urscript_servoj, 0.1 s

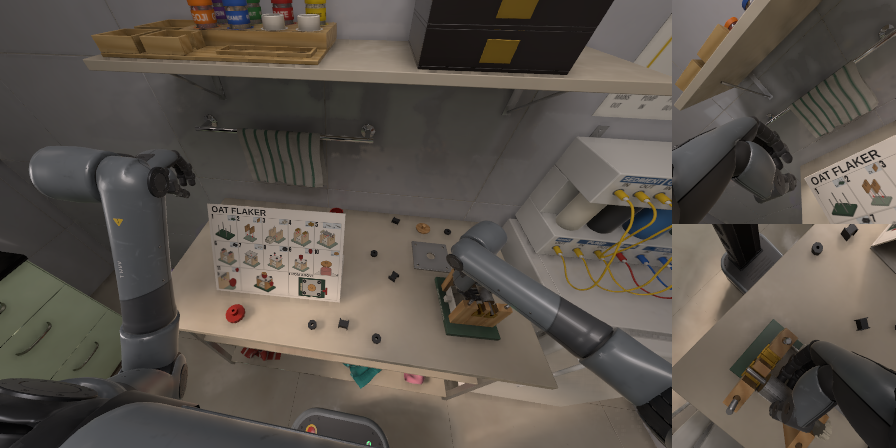R joints 27 52 -45 99 46 -92 -54, 507 -354 117, 5 -77 -64, -8 63 -77, 23, tips 17 25 123, 25 66 125, 6 65 125, -14 43 56. L joints 10 20 22 136 14 -93 8, 500 421 405, 32 10 -94, -91 -24 -34, 14, tips 16 -31 123, 25 -62 124, 6 -62 124, -13 -40 66. Torso joints 784. Base. Camera 131 13 738, 67 11 -73, 16 -99 0
servoj([0.4670, 0.9153, -0.7819, 1.7322, 0.8068, -1.6053, -0.9359]) # right
rq_move(193) # right
set_thumb([0.017, 0.025, 0.123]) # right
set_index([0.025, 0.066, 0.125]) # right
set_middle([0.006, 0.065, 0.125]) # right
set_ring([-0.014, 0.043, 0.056]) # right
servoj([0.1659, 0.3454, 0.3823, 2.3724, 0.2456, -1.6287, 0.1479]) # left
rq_move(218) # left
set_thumb([0.016, -0.031, 0.123]) # left
set_index([0.025, -0.062, 0.124]) # left
set_middle([0.006, -0.062, 0.124]) # left
set_ring([-0.013, -0.040, 0.066]) # left
set_torso([0.784])
set_base([0.000, 0.000, 0.0000])

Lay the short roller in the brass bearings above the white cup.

servoj([0.4657, 0.9079, -0.7891, 1.7236, 0.7964, -1.5938, -0.9340]) # right
rq_move(232) # right
set_thumb([0.023, 0.063, 0.107]) # right
set_index([0.023, 0.043, 0.117]) # right
set_middle([0.006, 0.046, 0.115]) # right
servoj([0.1653, 0.3451, 0.3841, 2.3712, 0.2472, -1.6275, 0.1468]) # left
rq_move(217) # left
set_base([0.000, 0.000, -0.0001])
